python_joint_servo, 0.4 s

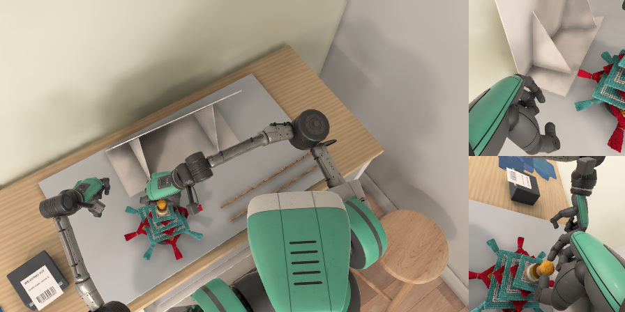R joints 118 13 -86 99 87 -63 31, 444 160 993, 0 -1 -100, 51 86 -1, 14, tips 18 26 106, 17 67 108, 6 44 68, -10 42 60, -21 39 55. L joints 62 49 -22 85 88 -91 -20, 566 285 922, -19 -18 -97, -71 70 1, 22, tips 16 -21 107, 17 -73 108, 7 -44 74, -10 -40 66, -22 -40 59. Torso joints 168. Base. Camera -45 374 2261, 35 -33 -88, -57 -82 8
right.servo_j([2.057, 0.230, -1.507, 1.720, 1.524, -1.094, 0.534])
right.gripper.move(0.014)
right.move_thumb(0.018, 0.026, 0.106)
right.move_index(0.017, 0.067, 0.108)
right.move_middle(0.006, 0.044, 0.068)
right.move_ring(-0.010, 0.042, 0.060)
right.move_little(-0.021, 0.039, 0.055)
left.servo_j([1.076, 0.863, -0.379, 1.478, 1.528, -1.596, -0.354])
left.gripper.move(0.022)
left.move_thumb(0.016, -0.021, 0.107)
left.move_index(0.017, -0.073, 0.108)
left.move_middle(0.007, -0.044, 0.074)
left.move_ring(-0.010, -0.040, 0.066)
left.move_little(-0.022, -0.040, 0.059)
torso.move(0.168)
base.move(0.000, 0.000, 0.000)

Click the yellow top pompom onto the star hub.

right.servo_j([2.064, 0.230, -1.495, 1.718, 1.534, -1.105, 0.531])
right.gripper.move(0.006)
right.move_thumb(0.018, 0.031, 0.106)
right.move_index(0.019, 0.062, 0.108)
right.move_middle(0.006, 0.044, 0.074)
right.move_ring(-0.010, 0.040, 0.066)
right.move_little(-0.021, 0.039, 0.059)
left.move_thumb(0.016, -0.022, 0.107)
left.move_index(0.017, -0.072, 0.107)
